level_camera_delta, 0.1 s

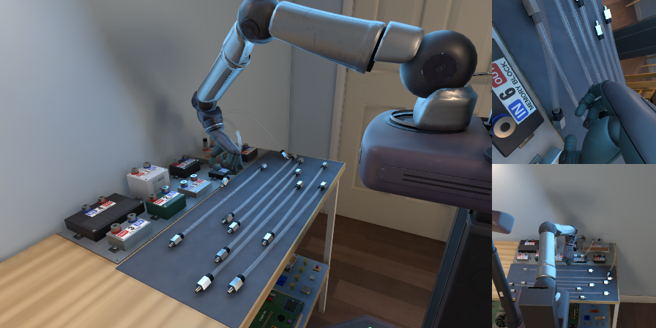R -86 408 846, -30 91 -29, 94 22 -26, 16, tips 17 25 106, 17 69 108, 6 43 74, -10 40 66, -22 39 59. Base. Camera 451, -1 40 91, 100 3 0

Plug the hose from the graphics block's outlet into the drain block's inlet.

R502529499501500500500t500499500i500500500m500500500l500500499
